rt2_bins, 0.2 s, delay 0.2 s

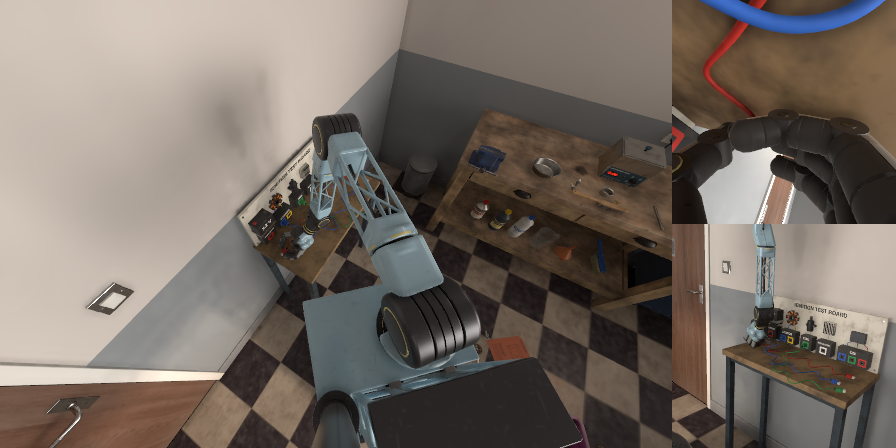R 569 300 13, -15 62 -77, -79 -54 -29, 27, tips 0 -54 176, 30 -25 126, 0 -4 167, -30 -2 168. Base. Head -13 58. Camera 7 188 1140, 51 -12 -85, -22 -98 0

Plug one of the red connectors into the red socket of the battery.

0 128 128 128 128 128 128 215 128 138 129 128 128 128 128 128 128 128 128 128 128 128 128 128 128
